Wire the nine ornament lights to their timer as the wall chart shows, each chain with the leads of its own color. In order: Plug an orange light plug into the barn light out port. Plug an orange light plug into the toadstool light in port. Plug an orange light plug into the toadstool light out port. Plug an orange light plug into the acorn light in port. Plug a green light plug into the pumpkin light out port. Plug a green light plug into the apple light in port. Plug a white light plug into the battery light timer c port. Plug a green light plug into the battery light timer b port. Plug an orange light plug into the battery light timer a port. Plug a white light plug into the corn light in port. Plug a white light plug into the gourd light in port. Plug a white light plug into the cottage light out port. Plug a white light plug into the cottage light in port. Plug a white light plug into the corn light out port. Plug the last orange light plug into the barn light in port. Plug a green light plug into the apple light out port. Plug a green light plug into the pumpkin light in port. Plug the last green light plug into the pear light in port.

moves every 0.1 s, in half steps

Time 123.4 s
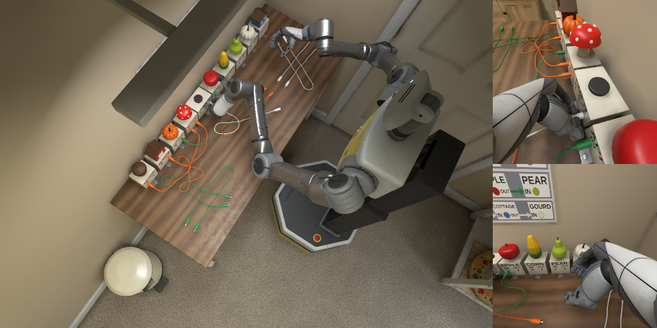C574 R554835477457584467439500579040t514523634i525579635m506579635r489580631e672832471 L481870427471581551548466581000t518460622i520440623m507452568r489453560e541837343

L496500501t502477489
L500500498t502477489
L501500496t502477489
Lt502477489
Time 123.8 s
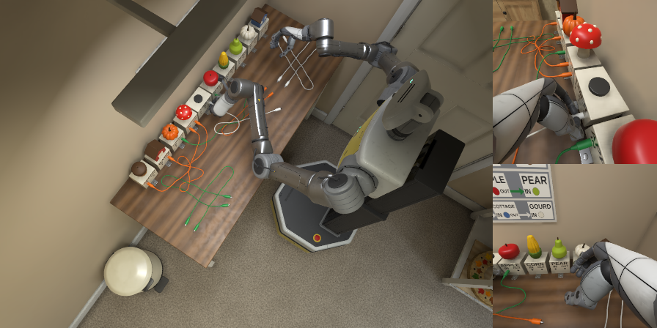C574 R553835477457584467439500579040t514523634i525579635m506579635r489580631e672832471 L482870427471581551548466581000t518460622i520440623m507452568r489453560e541838343

Lt502477489
L502500498t502477489
Lt502477489
Lt501487494i501511494
Lt500499500i500501500
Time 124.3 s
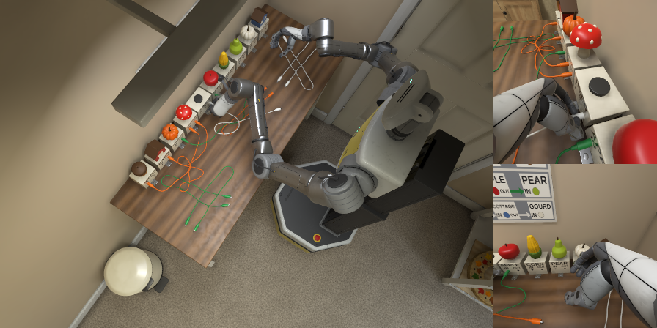C574 R553835477457584467439500579040t514523634i525579635m506579635r489580631e672832471 L482870427471581551548466581000t518461622i519440623m507452568r489453560e541838343

Lt500501500i501500500
L500500498i501499500
Lt500501500
Li500499500
Lt500502500i500498500
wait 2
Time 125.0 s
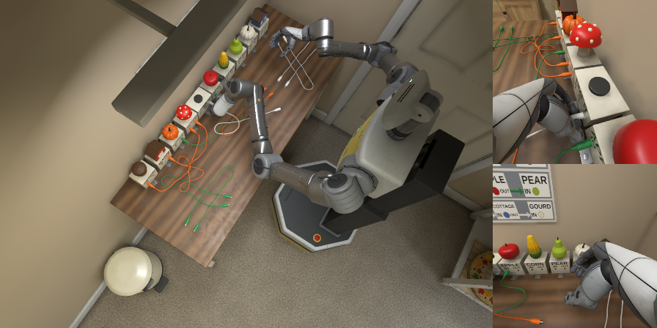C574 R553835477457584467439500579040t514523634i525579635m506579635r489580631e672832471 L481871427471581551548466581004t517465622i520436623m507452568r489453560e541838343

Li499499500m500500501r500501501
L503492497t500499500i499498500m500501506r500502505
L505480495m500502508r500501505
L508470488500504500500m500501508r500501506
L513468475500510500500t500501500m500500506r500501505e488506472
